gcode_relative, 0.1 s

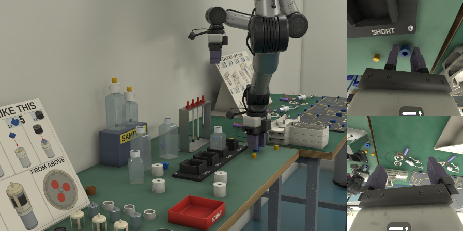R 196 -193 282, 0 0 -100, 0 -100 0, 94. L 34 149 25, 0 0 -100, -58 -82 0, 31. Base. Camera 65 1759 479, 15 -96 -21, -99 -15 -2

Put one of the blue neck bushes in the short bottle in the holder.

T2 G91 G1 X0.0 Y0.0 Z0.0 A0.0 B0.0 C0.0 S16.6
